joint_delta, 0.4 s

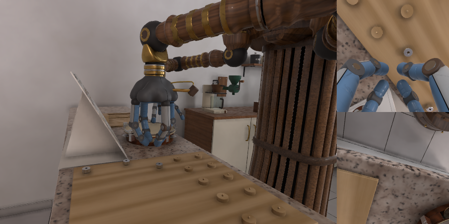R joints 77 87 -100 132 81 -82 -7, 497 -341 910, 2 3 -100, 45 89 4, 195, tips 0 -137 159, 138 0 162, 0 138 162, -138 0 162. L joints 38 91 -95 102 90 -85 -14, 679 127 952, 0 0 -100, -20 98 0, 28, tips 0 23 179, 23 0 178, 0 -24 179, -24 0 179. Torso joints 293. Base. Camera 864 655 1121, -39 -91 -16, -92 39 3

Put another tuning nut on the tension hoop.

R485506495496500487512500t500499500i500500500m500494504r499500500 L537498490515493510792501t500500500i500500500m500500499r500500499 T498 B500500500
